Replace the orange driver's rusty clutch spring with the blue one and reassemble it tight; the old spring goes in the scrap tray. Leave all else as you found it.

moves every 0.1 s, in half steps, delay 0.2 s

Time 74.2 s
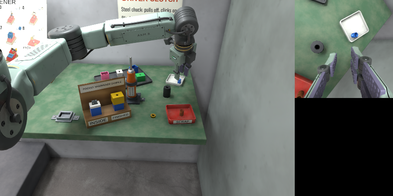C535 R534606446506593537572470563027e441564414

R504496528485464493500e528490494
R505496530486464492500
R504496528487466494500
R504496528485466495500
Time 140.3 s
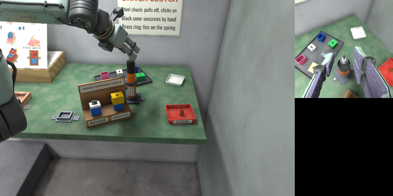C535 R483577433539569561585500447038e370535388

R474446458
R475446460
R476452464
R484466474
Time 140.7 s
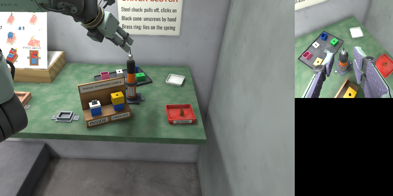C535 R478565423539569561584500447038e364529378

R490478484
R495490493
hold
hold
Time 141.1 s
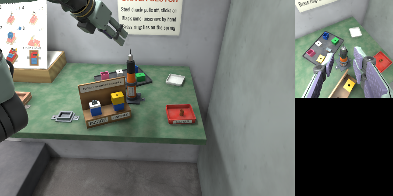C535 R475559419539569561585500447038e362529375

hold
hold
hold
hold
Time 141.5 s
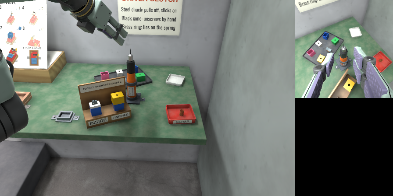C535 R475559419539569561585500447038e362529375

hold
hold
hold
hold
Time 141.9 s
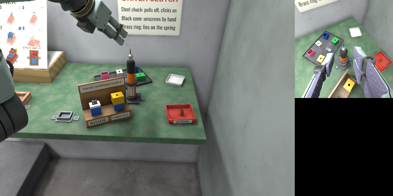C535 R475559419539569561584500447038e362529375

done
